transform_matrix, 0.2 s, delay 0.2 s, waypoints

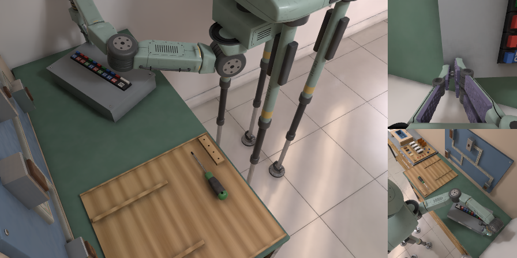R 566 -485 95, 0 0 -100, 96 29 0, 7. Base. Camera 792 680 923, -32 -51 -80, -84 54 -1
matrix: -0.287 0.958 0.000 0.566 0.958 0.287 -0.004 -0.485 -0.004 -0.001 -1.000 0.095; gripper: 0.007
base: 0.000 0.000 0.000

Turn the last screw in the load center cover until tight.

matrix: -0.290 0.957 0.001 0.566 0.957 0.290 -0.003 -0.486 -0.003 0.000 -1.000 0.095; gripper: 0.018
base: 0.000 -0.001 0.000
